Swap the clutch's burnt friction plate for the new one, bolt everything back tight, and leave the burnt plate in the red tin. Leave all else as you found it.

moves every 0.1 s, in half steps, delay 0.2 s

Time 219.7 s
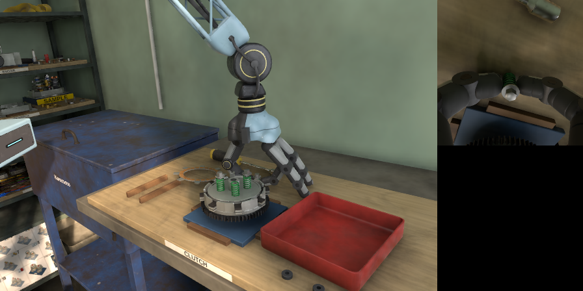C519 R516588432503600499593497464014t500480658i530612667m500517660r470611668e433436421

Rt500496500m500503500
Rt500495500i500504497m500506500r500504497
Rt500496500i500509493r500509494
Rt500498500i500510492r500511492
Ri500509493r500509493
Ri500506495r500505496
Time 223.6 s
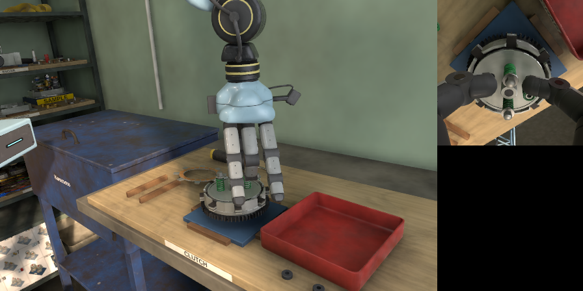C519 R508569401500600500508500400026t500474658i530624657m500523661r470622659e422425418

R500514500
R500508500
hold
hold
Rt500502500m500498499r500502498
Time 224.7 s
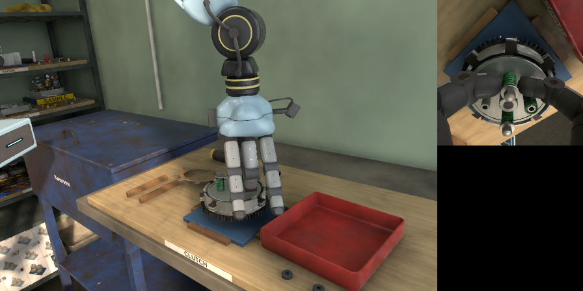C519 R508573401500600500508500400015t500479658i530624657m500517660r470621660e424427418

Rt500500499i500499501m500498499r500502498
Ri500494505m500497498r500499500
Rt500501499i500493506m500495498r500498502
Ri500492506r500498501
Ri500492506
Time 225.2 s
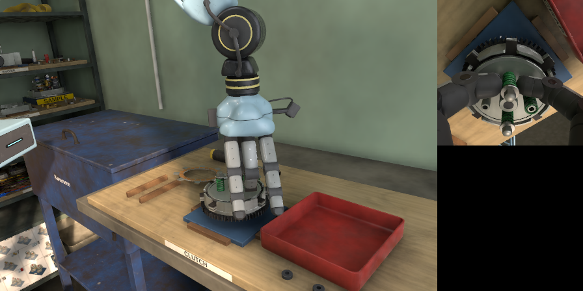C519 R508573401500600500508500400013t500479658i530620661m500516660r470618663e424427418

Ri500493505m500497499r500500499
hold
R500494500r500504497
R500486500
R500476500
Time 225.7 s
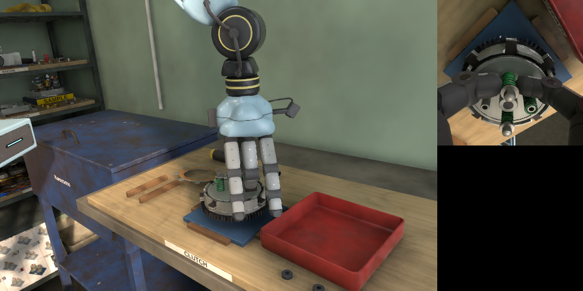C519 R508573401500600500508500400012t500480658i530611667m500515660r470612668e424427418

R500468500
R500460500
R496456501500502500500
R481458506500512500500
R460464512500524500500
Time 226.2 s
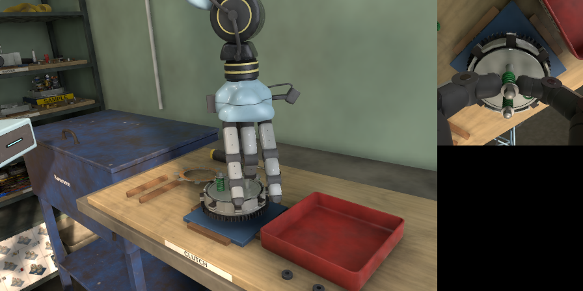C519 R508564401500600500507500400012t500480658i530611667m500515660r470615666e419423418

R431482522498536501500
R414502527498546501500
R413526530496548501500
R418546526497546503500
R428562523499542502500
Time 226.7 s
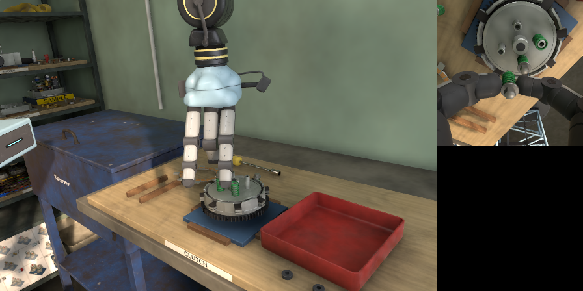C519 R491562407500600499474499403012t500480658i530611667m500515660r470615666e407415424

R435572519499536502500
R442574517498532501500
R450574515498528501500
R465562510500518500500
R480548504500510500500
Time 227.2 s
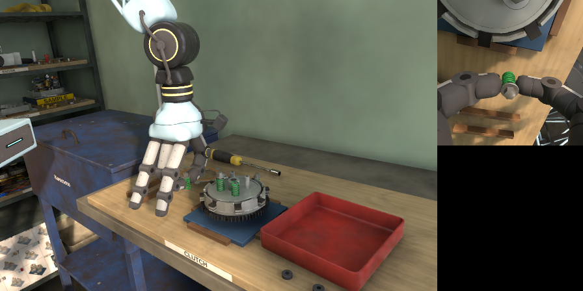C519 R475580412498600497445497417012t500480658i530611667m500515660r470615666e409418431

R494530502
R498518501
R500508500
R500506500
hold
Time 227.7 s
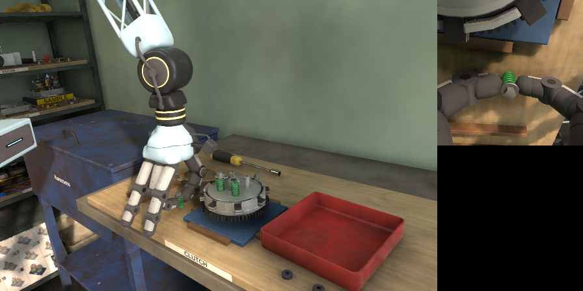C519 R472588412498600497441497419012t500480658i530611667m500515660r470615666e414421432

hold
hold
Rt500501500m500498499r500501499
Rt500501500m500499500r500501500
Rt500499500m500501500
Rr500501499
